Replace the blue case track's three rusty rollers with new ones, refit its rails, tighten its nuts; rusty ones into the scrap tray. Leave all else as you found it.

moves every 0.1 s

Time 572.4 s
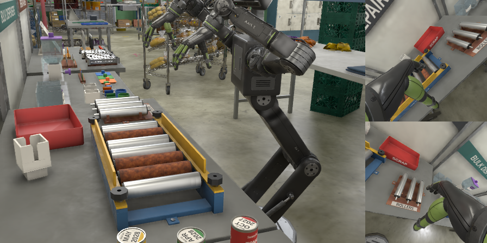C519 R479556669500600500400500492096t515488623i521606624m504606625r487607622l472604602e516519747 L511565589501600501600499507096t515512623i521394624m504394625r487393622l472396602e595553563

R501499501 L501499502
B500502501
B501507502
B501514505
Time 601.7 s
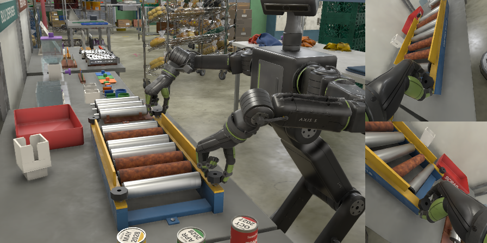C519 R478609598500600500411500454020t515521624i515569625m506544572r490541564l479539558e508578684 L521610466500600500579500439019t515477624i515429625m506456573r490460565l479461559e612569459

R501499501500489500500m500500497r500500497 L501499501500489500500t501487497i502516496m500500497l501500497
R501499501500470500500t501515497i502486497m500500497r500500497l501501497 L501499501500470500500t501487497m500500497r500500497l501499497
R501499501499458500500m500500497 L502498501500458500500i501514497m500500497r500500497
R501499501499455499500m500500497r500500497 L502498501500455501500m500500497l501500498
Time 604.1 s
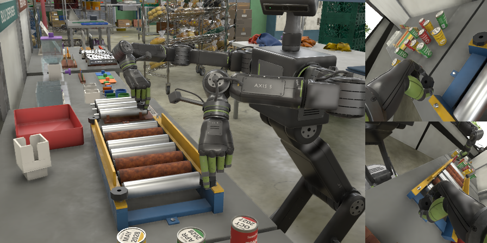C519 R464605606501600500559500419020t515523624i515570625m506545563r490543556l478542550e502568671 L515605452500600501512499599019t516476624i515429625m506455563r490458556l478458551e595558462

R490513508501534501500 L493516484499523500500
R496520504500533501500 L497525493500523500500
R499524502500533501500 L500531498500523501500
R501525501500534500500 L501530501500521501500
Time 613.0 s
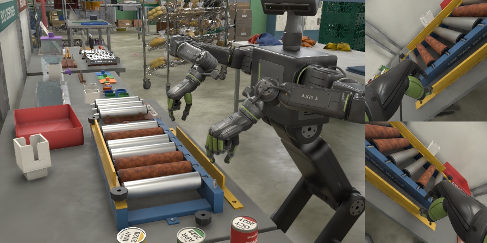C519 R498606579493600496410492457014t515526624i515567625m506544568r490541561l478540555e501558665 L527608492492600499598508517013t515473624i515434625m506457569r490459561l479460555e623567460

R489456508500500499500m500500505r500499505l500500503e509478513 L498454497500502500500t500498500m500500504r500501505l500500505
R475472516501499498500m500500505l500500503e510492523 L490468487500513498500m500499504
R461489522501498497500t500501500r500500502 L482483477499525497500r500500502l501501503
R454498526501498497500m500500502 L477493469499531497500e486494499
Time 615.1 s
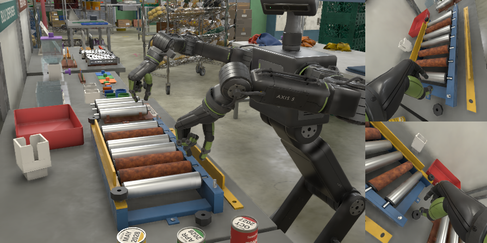C519 R463596599500600500412500452012t515528624i515566625m506543574r490540566l479539560e509558684 L509596468500600500581500441011t515472624i515434625m506456574r490460566l479461559e600561461

B511502499
B522504498
L497501499500500499500 B533506497
B542507497
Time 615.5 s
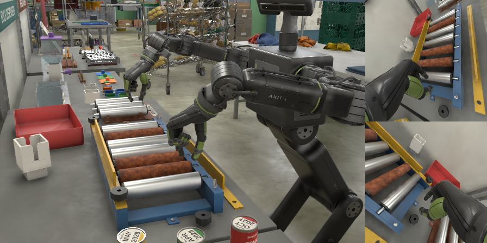C519 R457595596500600499412499453012t515528624i515566625m506543574r490540566l479539560e502558680 L502595465500600499580500440011t515472624i515434625m506456574r490460566l479461559e592561456

B548508496
B551509496
B551509496
B548508496
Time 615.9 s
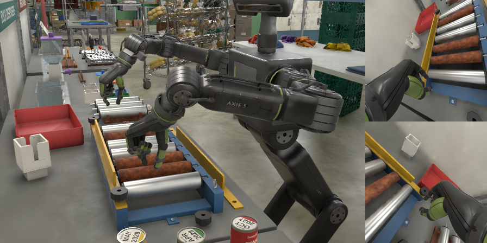C519 R436596586500600500411500454012t515528624i515566625m506543574r490540566l479539560e483558671 L480596455501600500580499439011t515472624i515434625m506456574r490460566l479461559e571561446

B541507496
B533505497
B522504498
B510502499
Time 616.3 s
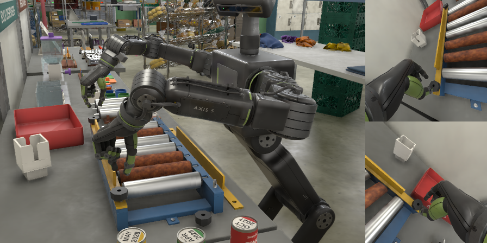C519 R423596581501600500411500454012t515528624i515566625m506543574r490540566l479539560e471558665 L465596449501600500579499439011t515472624i515434625m506456574r490460566l479461559e557561439

hold
hold
hold
hold
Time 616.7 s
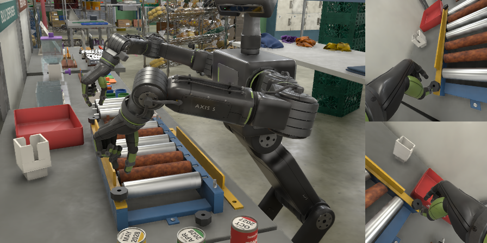C519 R424595581500600500411500454012t515528624i515566625m506543574r490540566l479539560e471558665 L467595449500600499579500439011t515472624i515434625m506456574r490460566l479461559e556561439

hold
hold
hold
hold
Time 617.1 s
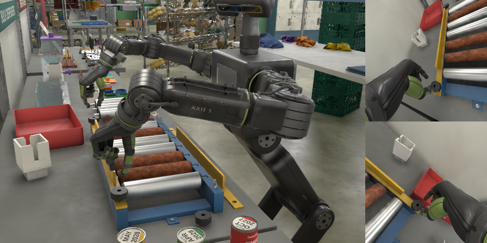C519 R423596581500600500411500454012t515528624i515566625m506543574r490540566l479539560e471558664 L465596449501600500579499439011t515472624i515434625m506456574r490460566l479461559e556561439

R502498502
R501499501t500497500i500503500 L501499501t500503500i500497500
R499507499t500485500i500514500 L500507499t500515500i500486500
R497516497500499500500 L499516497500499500500
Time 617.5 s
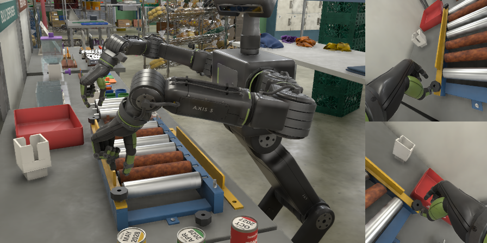C519 R423597581500600500411500454017t515524625i516570625m506543574r490540566l479539560e471559664 L465597449500600500579500439017t515475624i515430625m506456574r490460566l479461559e556562439

R497523497 L499523497
R499525499 L500526499
R501523500 L501524501
R501518501 L502518501
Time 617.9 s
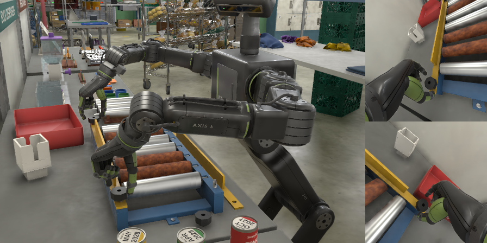C519 R422607579500600500411500454033t515513624i515580625m506543574r490540566l479539560e470563664 L465608448500600500580499439033t515486624i515420625m506456574r490460566l479461559e557565439

R501511502 L501510501
R501504502
hold
hold
hold
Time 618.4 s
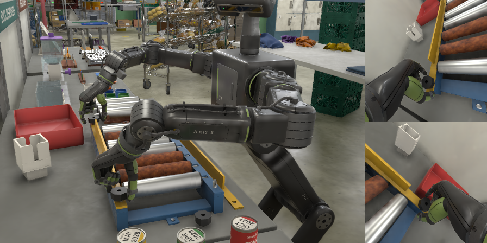C519 R422610580500600500411500454034t515513624i515580625m506543574r490540566l479539560e470565664 L465611448500600500580500439033t515487624i515420625m506456574r490460566l479461559e557566439

hold
L501498502
R501498501
hold
hold
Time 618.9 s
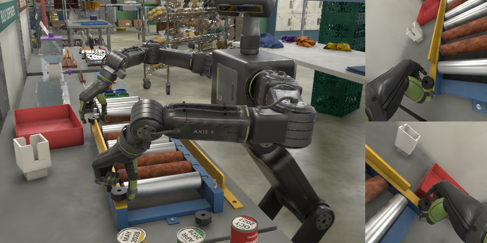C519 R422610580500600500411500454034t515513624i515580625m506543574r490540566l479539560e470565664 L465611448500600500580500439033t515487624i515420625m506456574r490460566l479461559e557566439

R508501505t500502500i500499500 L508500496t500498500i500501500
R515502508t500505500i500496500m500500499 L514501489
R522501501t500502500i499500500m499500500 L510500481
R526500493t500505500i500493500m500500499r500500499l500500499e499496498 L505499474i500505500
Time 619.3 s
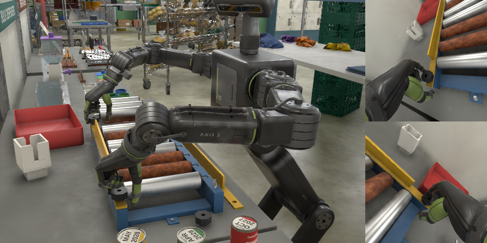C519 R426610581500600499411499454034t515516624i514587625m506543574r490540566l479539560e471565667 L468611444500600500579500439035t515485624i515412625m506456574r490460566l479461559e559567438

R527500495t501512498i502479498m500500497r500500498l500500498 L508500475i500511500
R523499505t502526494i504463495r500500497l500500497 L516500484i500514500
R511499518t503537487i504455486m500500497r500500497 L521499501i501512499
R497499525500500500500t499487502i498510502m500500503r500500502l500500502 L520498516i501510499
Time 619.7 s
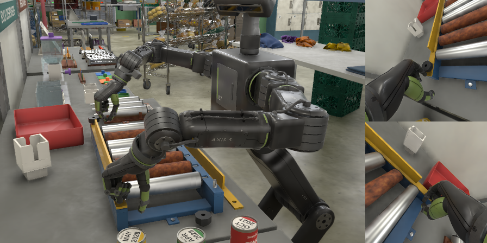C519 R434610583500600500411500454000t517543618i524551619m506543571r490540563l479539557e473564670 L474611437500600500580500440028t515485624i514426625m506456574r490460566l479461559e563567438

R484500524t498475505i497524505r500500502l500500502 L513499528i502505500
R476500518m500500503 L504500532i501499501
R472501508i495520502r500500501l500500501 L493501526i501494501
R475503494i496523502 L484502515i500494501e489496501
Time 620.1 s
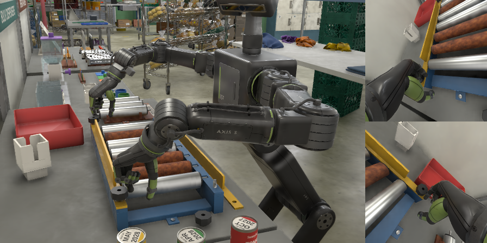C519 R426609590499600499411499454027t515516624i517572625m506543574r490540566l478539559e477565673 L475610449500600499580500439028t515484624i516427625m506456574r490460566l479461559e567568438

R489504480i495519501 L480502498i499494500
R504501475i495512499e487494481 L482500485i499496500
R519497477i498503499e491495487 L490498474i498497500
R526496483i501495500e495498493 L499499469
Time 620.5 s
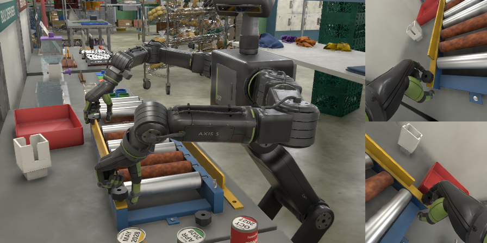C519 R428610580500600500411500454038t515515624i512591624m506543574r490540566l478539560e471564667 L467611442500600500579500439035t515484624i515412625m506456574r490460566l479461559e559566438

R526498494i503490501e500499500 L509499474i499509500
R522498505i503485501 L517499485i500511500
R510499518i502485500 L521498501i501511500
R497499525i501488500 L521498515
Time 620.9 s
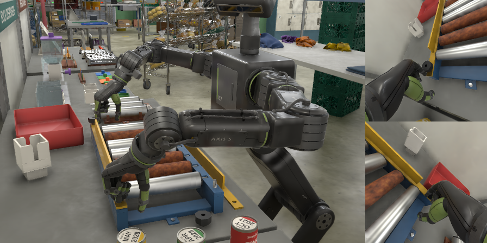C519 R435610582500600500412500452030t515515624i517576625m506543574r490540566l478539560e473564669 L473611437500600500580500440029t515485624i514424625m506456574r490460566l479461559e563567438

R483500527 L514499527i502506499
R472501524 L505500533i502500500
R470503512i498509501 L492501528i501496500
R475505498i497516502 L484501516i500494501
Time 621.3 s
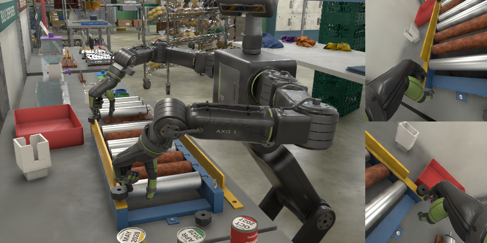C519 R426609589499600499411499454025t515515624i516566624m506543574r490540566l478539560e476565673 L475610449500600499579500439028t515484624i516426625m506456574r490460566l479461559e566567438

R489504483i497517501 L481501498i499495500
R504501475i497514500 L483500484
R519498475i499509500e490495485 L490499474i499497500
R528498480e494494490 L499499469
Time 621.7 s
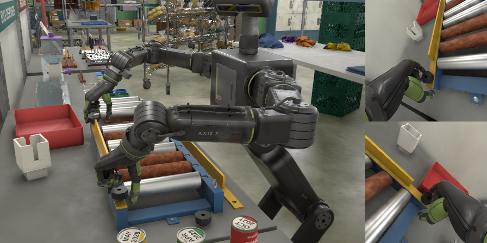C519 R427610581500600500411500454037t515515624i512591625m506543574r490540566l478539560e471564667 L467610443500600500579500439034t515484624i515413625m506456574r490460566l479461559e559567438

R528498492i502495500 L510499473i499507500
R523498505i503489501 L518499484i500510500
R509498518i502487500 L521498501i501510500
R496498525i501488500 L520498516500500500500i501508500
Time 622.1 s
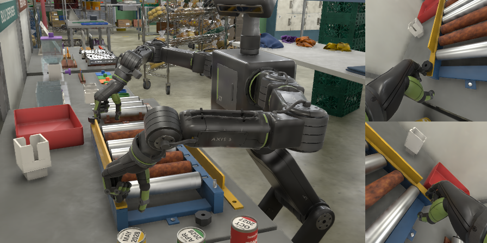C519 R435610581500600500412500452032t515515624i517581625m506543574r490540566l478539560e473564669 L474610437500600500580500440029t515485624i514424625m506456574r490460566l479461559e563567438

R483500527i499491499 L513498528i502505500e517498500
R472501525i497497500 L505499533
R468504515i496507501 L492501529i501497501
R473505499i496516503 L483502517i500495501
